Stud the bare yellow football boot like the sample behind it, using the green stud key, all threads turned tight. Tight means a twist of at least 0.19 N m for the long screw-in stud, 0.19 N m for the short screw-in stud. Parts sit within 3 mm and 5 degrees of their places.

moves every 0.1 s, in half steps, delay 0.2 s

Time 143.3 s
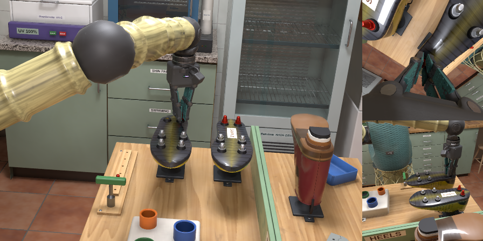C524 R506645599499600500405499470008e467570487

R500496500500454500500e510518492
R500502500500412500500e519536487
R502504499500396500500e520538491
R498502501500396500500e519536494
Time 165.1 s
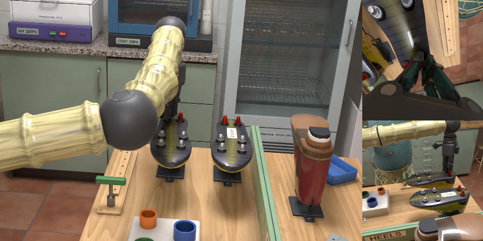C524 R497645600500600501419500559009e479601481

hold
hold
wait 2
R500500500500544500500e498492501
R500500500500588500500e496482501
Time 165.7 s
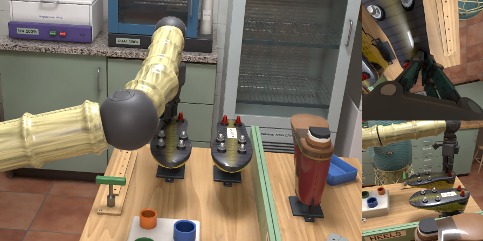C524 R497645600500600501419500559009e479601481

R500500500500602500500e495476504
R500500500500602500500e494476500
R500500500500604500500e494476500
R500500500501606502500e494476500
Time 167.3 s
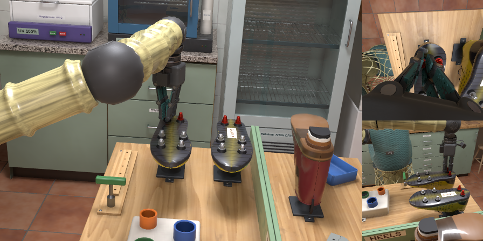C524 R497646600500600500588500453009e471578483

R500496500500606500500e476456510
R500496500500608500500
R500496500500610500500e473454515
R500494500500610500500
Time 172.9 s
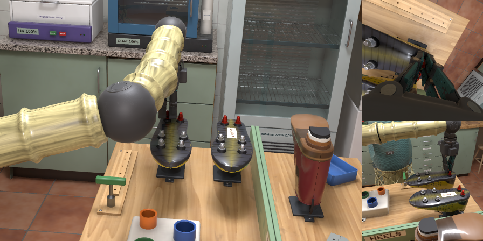C524 R497646600500600500510500600009e478597481

R500498500500604500500e492474501
R500498500500604500500
R500498500502604499500e491472499
R500498500500604500500
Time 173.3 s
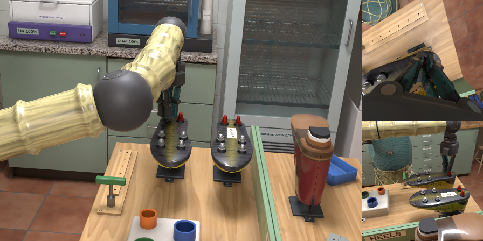C524 R497646600500600500578500563009e476591481

R500498500501604502500e489468504
R500498500500604500500e489470504
R500498500500604500500
R500498500500602500500e485464505
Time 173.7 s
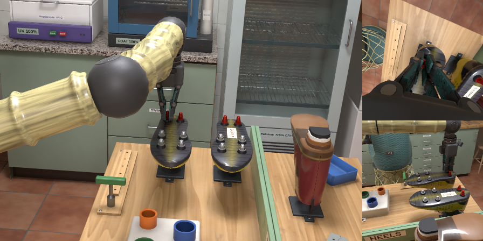C524 R497646600500600500599500488009e474584482

R500498500500604500500
R500498500500604500500e482462508
R500498500500604500500e482464508
R500498500500604500500e480462509
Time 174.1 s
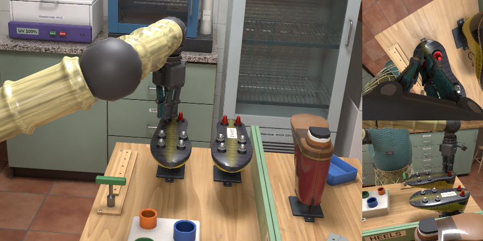C524 R497646600500600500562500421009e470576483

R500498500500606500500
R500498500500608500500e473456515
R500498500500608500500
R500498500500608500500e470454518
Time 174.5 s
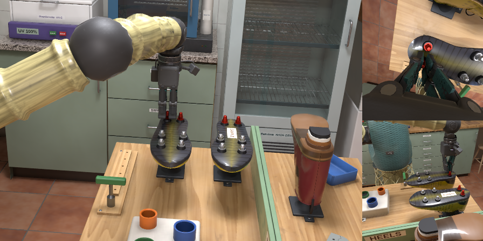C524 R497646600500600500486500401008e466568485

R500498500500610500500e469456521
R500498500500602500500e467458522
R500498500500564500500
hold
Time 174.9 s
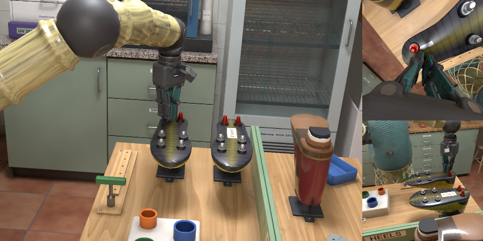C524 R497646600499600500418500443008e460558489

hold
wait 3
R500496500
hold
hold
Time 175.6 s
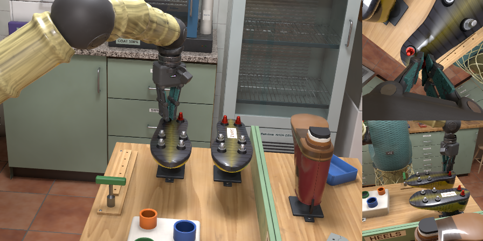C524 R497646600500600500409500459008e457555491

R500494500499500498508
R500490500
R500476500
R498470501500494500500
R500480500500454500500e516516484
R500494500500412500500e534542476
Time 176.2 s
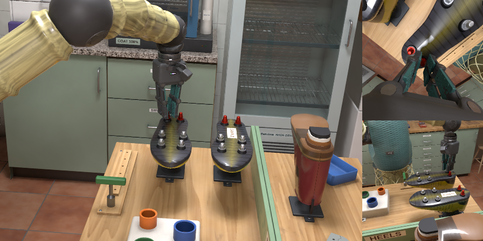C524 R497643600500600500409500459017e456554491

R502502499498394501500e537550477
R500500500498392501500
R498498501500392500500e530544483
R498500501500392500500e530548483
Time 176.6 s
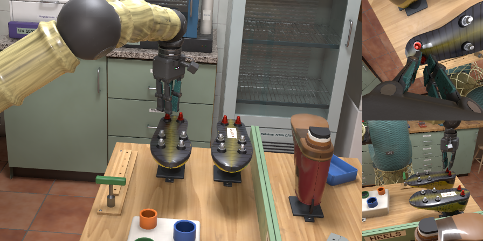C524 R497641600500600500444500417017e461560487

R502502499500394500500e526546489
R501502502499396498500e522540490
R498500501499396498500e521540493
R500500500499396498500
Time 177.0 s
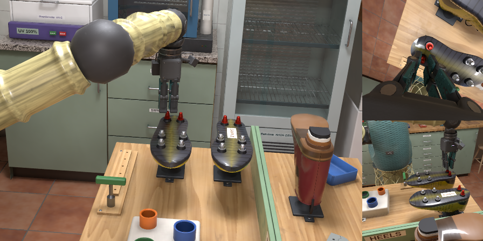C524 R497641600500600500522500402017e467570484

R500500500500396500500e517538494
R498500501498396501500e518540496
R500502500497396499500e516538497
R500500500499396498500
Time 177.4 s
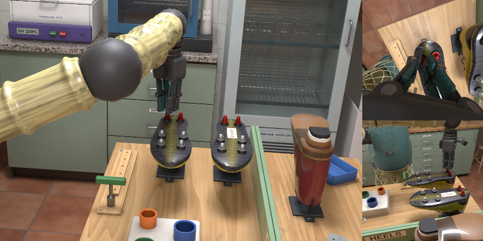C524 R497640600500600500585500448017e471578482

R498500501500396500500e512530498
R498500501500398500500e513534500
R500502500499396498500e511532501
R500500500499396498500e509528501
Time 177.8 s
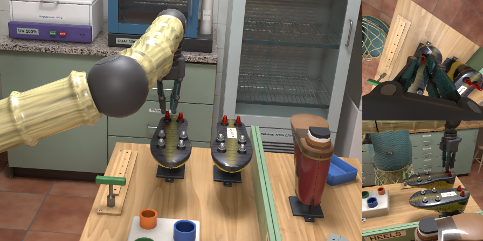C524 R497640600500600500597500524017e474585481

R498498501498396501500e509530501
R500500500500396500500
R500502500499396498500e506522500
R500500500499398498500e507526502
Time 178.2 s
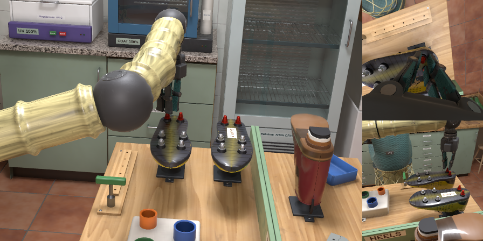C524 R497640600500600500551500586017e476592481

R501500502500398500500e506524506
R500500500500396500500e506520504
R498500501499396498500e505522503
R498500501499402498500e505522503
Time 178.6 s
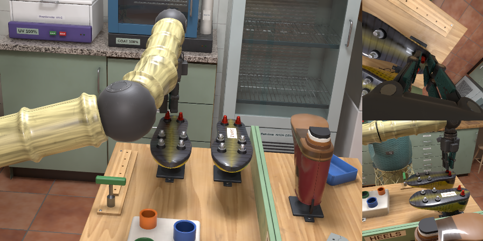C524 R497640600500600500475500597017e478597482

R500518500500436500500
R500534500500476500490
R500526500
hold
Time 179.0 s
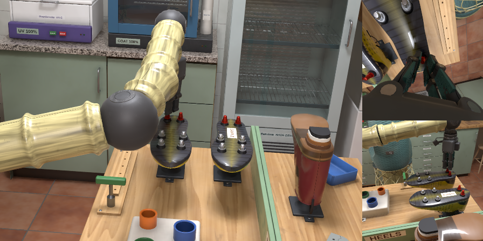C524 R497642600500600500420500560017e479602482

R500506500
R500506500500506500500
R500506500500540500497e500500500
R500506500500578500500e499494503
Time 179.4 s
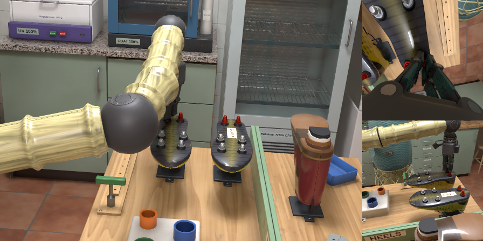C524 R497645600500600500419500558008e479603482

R500506500501598502500
R500506500501604502500e496480501
R500506500500606500500e497484503
R500506500500606500500e496482499
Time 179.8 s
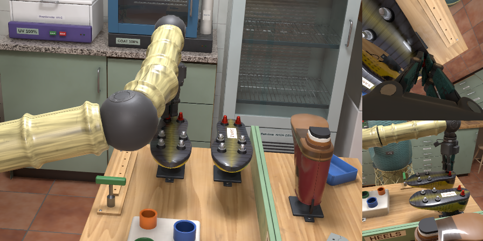C524 R497645600500600500455500589008e479600481

R500506500501606502500e496480499
R500506500501606502500e494476502
R500506500500606500500e494478500
R500506500500604500500
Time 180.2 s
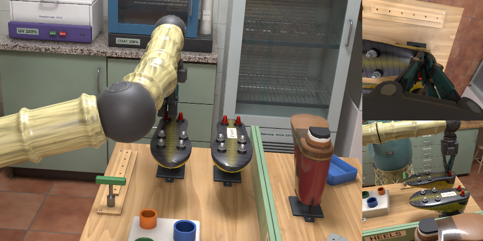C524 R497645600500600500532500595008e478596481

R500506500501606502500e492474503
R500506500501608502500e494480502
R500506500500606500500
R500506500500606500500e489468506
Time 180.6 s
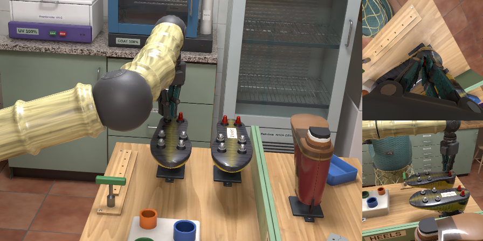C524 R497645600500600501590500544008e476590481

R500506500500606500500e489472506
R500506500501604502500e489472506
R500506500501606502500e487468506
R500506500501606502500e485466507
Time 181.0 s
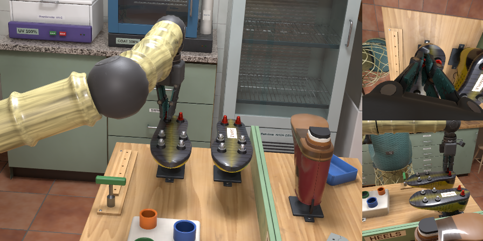C524 R497645600500600500594500467008e474584481

R500506500500606500500e484464508
R500506500500606500500
R500506500501608502500e480462511
R500506500501610502500e481464513
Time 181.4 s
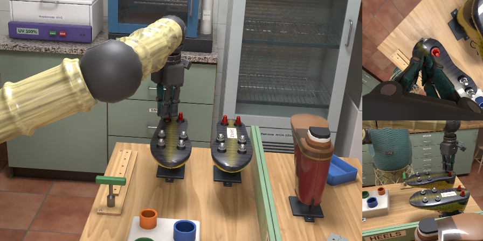C524 R497645600500600500542500409008e470576483

R500506500500610500500e478460516
R500506500500610500500
R500506500501612502500e471456520
R500506500501610502500e472460522
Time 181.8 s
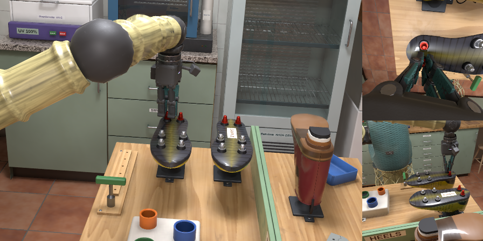C524 R497645600500600500463501407008e466567485

R500506500498578501500
R500504500498532501500
R500504500500508500500
hold
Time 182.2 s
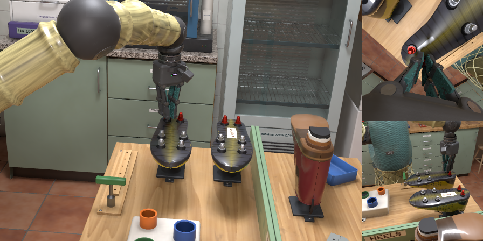C524 R497645600500600500410500456008e460559489

R500504500499502498509
hold
R500502500
R500486500e503500497
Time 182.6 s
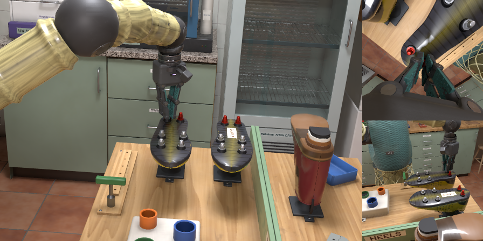C524 R497645600500600500409500459011e459558489

R498468501500498500500e500496494
R500472500500466500500e506506492
R500488500500424500500e520528485
R502500499500400500500e530544483
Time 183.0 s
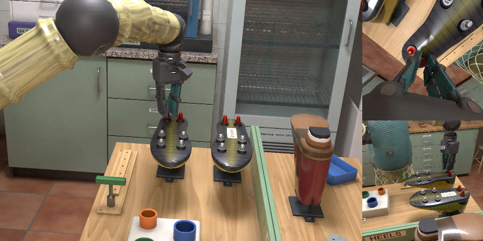C524 R497642600500600500409500459017e459557489

R502502499498392501500e530546483
R498500501497390499500e528546489
R498500501499390498500
R500502500500392500500e523542488
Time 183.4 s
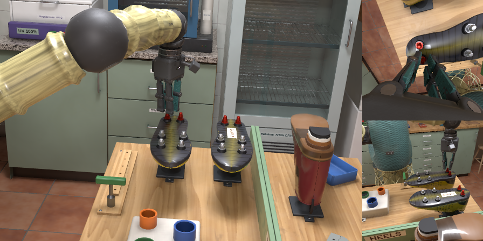C524 R497641600500600500456500410017e464565485

R502500499500396500500e525544492
R500500500498396501500e519540494
R498500501497396499500e516538497
R498500501499396498500
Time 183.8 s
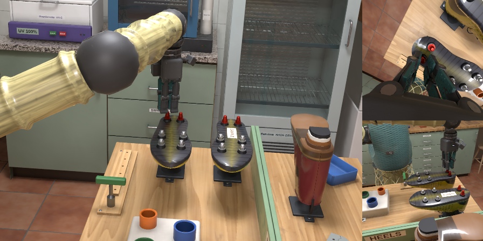C524 R497641600500600500536500407017e470574483

R500500500500396500500e514532497
R500500500500396500500e516538497
R501502502499398498500e515536499
R500502500499396498500
